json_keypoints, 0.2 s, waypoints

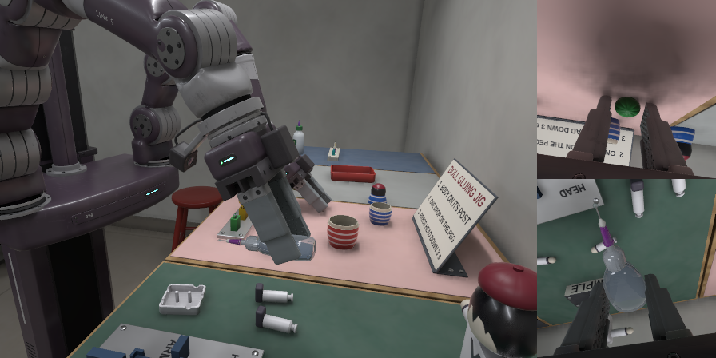R 637 -192 147, 46 8 -89, -17 98 0, 38. L 523 246 20, 72 9 -69, -12 99 0, 32. Base. Camera 778 -509 324, -45 84 -30, 88 47 1
{"right": {"points": [581.9, -201.3, 253.2, 641.9, -220.6, 147.1, 631.8, -163.5, 146.8]}, "left": {"points": [436.5, 235.7, 102.2, 519.8, 272.0, 19.6, 526.3, 220.3, 19.9]}, "base": [0.0, 0.0, 0.000]}

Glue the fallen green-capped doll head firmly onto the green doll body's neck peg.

{"right": {"points": [581.5, -201.2, 253.3, 641.7, -220.0, 147.3, 631.8, -164.1, 146.9]}, "left": {"points": [436.0, 235.8, 101.5, 519.6, 272.2, 19.3, 526.1, 220.5, 19.5]}, "base": [-0.1, 0.0, 0.000]}
